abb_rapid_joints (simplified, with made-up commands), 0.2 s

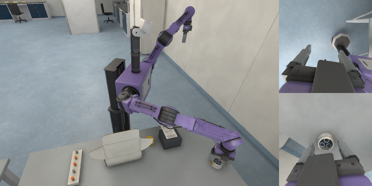R joints 106 23 39 48 -22 -84 127, 659 -312 44, -1 0 -100, -100 6 1, 79. L joints 153 -11 -80 74 84 -140 -14, 333 500 472, 0 0 -100, 0 -100 0, 94. Torso joints 675. Base. Camera 360 -870 867, -25 76 -60, 95 31 0
T_ROB_R: MoveAbsJ [106.2,23.5,38.6,47.8,-22.4,-84.1,127.1], v10, fine, tool0;
T_ROB_R: g_MoveTo 79.0;
T_ROB_L: MoveAbsJ [153.3,-11.0,-80.0,74.1,84.1,-140.3,-14.1], v10, fine, tool0;
T_ROB_L: g_MoveTo 94.0;
Set_torso [675.2];
Set_base [0.0,0.0,0.0];

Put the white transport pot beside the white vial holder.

T_ROB_R: MoveAbsJ [103.6,22.7,38.2,46.5,-23.0,-81.4,125.7], v150, fine, tool0;
